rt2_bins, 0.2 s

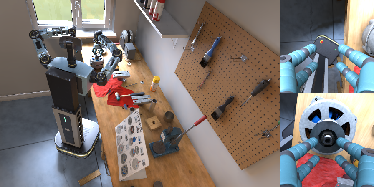R 497 -23 166, 0 0 -100, 79 -61 0, 31, tips 19 -24 132, 19 24 131, -19 23 131, -19 -23 131. L 398 181 201, 2 2 -100, 51 -86 0, 36, tips 19 26 131, 19 -26 131, -19 -26 131, -19 25 131. Base. Camera -919 -617 1281, 69 3 -72, 24 -95 19

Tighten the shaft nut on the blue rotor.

0 135 127 128 128 128 220 186 128 128 128 128 128 128 128 128 128 128 128 128 128 128 128 128 128 128 173 128 128 128 128 128 128 128 128 128 128 128 128 128 128 128
